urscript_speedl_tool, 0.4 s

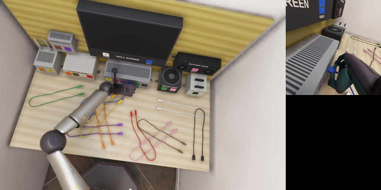R 35 1106 427, 5 90 43, 100 -1 -9, 7, tips 18 32 107, 18 62 108, 6 45 63, -10 43 55, -22 43 50. Base. Camera 1158, 10 94 32, 99 -11 0

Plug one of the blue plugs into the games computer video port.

speedl(in_tool([0.007, 0.000, 0.003, -0.03, 0.00, 0.05]), a=5)
rq_move(255)
set_thumb([0.000, 0.000, 0.000])
set_index([0.000, 0.000, 0.000])
set_middle([0.000, 0.000, 0.000])
set_ring([0.000, 0.000, 0.000])
set_little([0.000, 0.000, 0.000])
set_base([0.000, 0.000, 0.000])
